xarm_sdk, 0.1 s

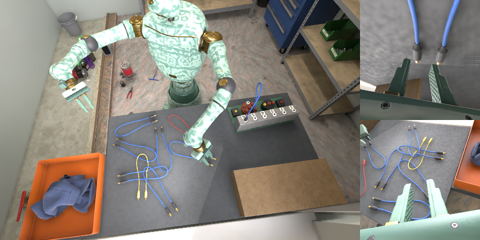R 677 -194 290, 39 71 -59, 88 -47 1, 22. L 636 436 45, 14 51 -85, -96 28 1, 31. Base. Camera 898 451 1028, -39 -24 -89, -39 92 -7
right.set_servo_cartesian([677.5, -193.6, 290.3, 179.1, -54.0, 62.4])
right.set_gripper_position(173)
left.set_servo_cartesian([636.3, 436.1, 44.9, 179.6, 32.0, -106.4])
left.set_gripper_position(243)
base.move(0.0, 0.0, 0.0)

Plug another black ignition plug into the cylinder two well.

right.set_servo_cartesian([677.4, -193.5, 290.0, 179.1, -54.0, 62.4])
left.set_servo_cartesian([636.9, 435.6, 45.2, 179.7, 32.0, -106.0])
